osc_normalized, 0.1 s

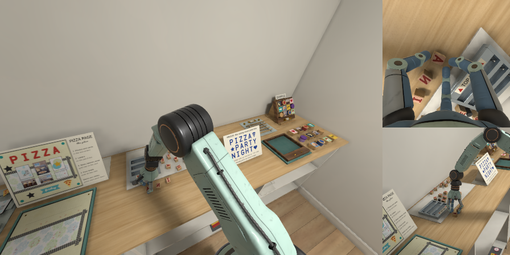R 482 269 42, 2 32 -95, 100 8 5, 31, tips 0 -43 146, 12 7 146, -12 6 146. Base. Camera 49 177 736, 73 -30 -62, -38 -93 0

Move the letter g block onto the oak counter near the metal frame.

[0.028, -0.018, 0.049, -0.007, -0.021, 0.034, 0.56, 0.000, 0.000, 0.000, 0.000, 0.000, 0.000, 0.000, 0.000, 0.000, 0.000, 0.000, 0.000]
